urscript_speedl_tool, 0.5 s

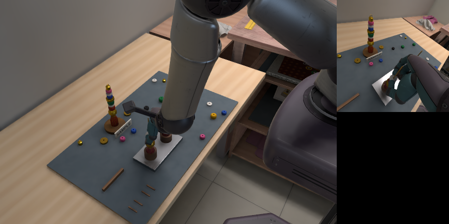R -61 640 581, -34 94 2, 7 1 100, 6, tips 18 31 107, 18 61 108, 6 44 66, -10 41 59, -22 41 53. Base. Camera 1512, 0 68 73, 100 1 0

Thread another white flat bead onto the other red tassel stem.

speedl(in_tool([-0.001, 0.000, 0.003, 0.00, 0.00, 0.00]), a=5)
rq_move(207)
set_thumb([-0.001, -0.016, 0.004])
set_index([-0.002, 0.021, 0.000])
set_middle([0.000, 0.000, 0.008])
set_ring([0.000, -0.002, 0.006])
set_little([0.000, -0.002, 0.005])
set_base([0.000, 0.000, 0.000])
